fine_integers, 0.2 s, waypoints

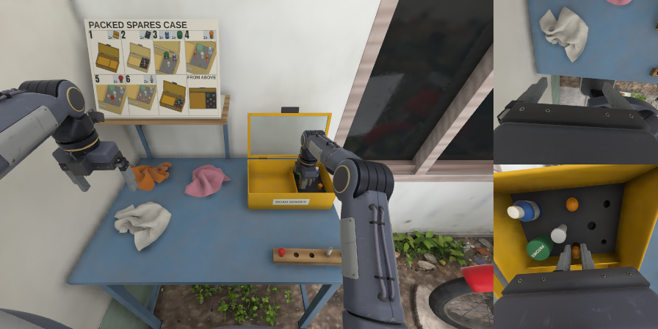R 660 -232 57, 1 0 -100, -100 -1 -1, 18. L 411 345 313, 0 0 -100, 1 -100 0, 110. Base. Head 0 41. Camera 57 1 697, 75 0 -66, 0 -100 0
65982,-23201,5676,-22331,22084,-117,1770,41088,34460,31297,31409,131,-32,11000,0,0,0,11,7219

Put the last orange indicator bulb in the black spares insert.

65990,-23189,5596,-22327,22082,-106,1397,41094,34461,31294,31416,131,-32,11000,0,-7,0,6,7216
